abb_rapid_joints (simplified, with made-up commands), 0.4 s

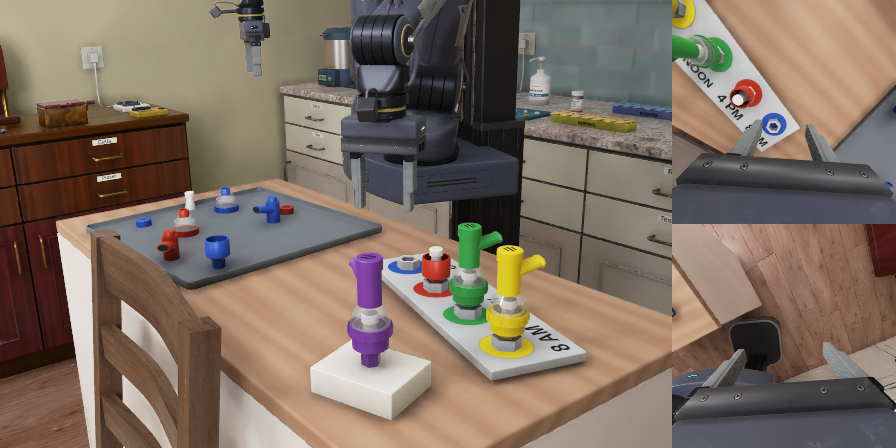R joints 11 -1 9 109 -21 72 4, 351 -294 236, 0 0 -100, 0 -100 0, 110. L joints 69 26 19 72 -22 68 6, 309 653 132, 0 0 -100, 80 -59 0, 62. Torso joints 535. Base. Camera 620 1621 421, -23 -93 -30, -97 25 -3
T_ROB_R: MoveAbsJ [11.3,-1.1,9.1,109.1,-20.9,72.3,4.3], v10, fine, tool0;
T_ROB_R: g_MoveTo 110.0;
T_ROB_L: MoveAbsJ [69.3,26.4,19.0,71.6,-22.0,67.9,5.8], v10, fine, tool0;
T_ROB_L: g_MoveTo 61.7;
Set_torso [535.5];
Set_base [0.0,0.0,0.0];

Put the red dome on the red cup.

T_ROB_R: MoveAbsJ [11.3,-1.2,9.1,109.0,-20.9,72.5,4.3], v10, fine, tool0;
T_ROB_L: MoveAbsJ [58.8,23.5,19.7,79.5,-24.8,66.2,31.5], v300, fine, tool0;
Set_torso [534.5];
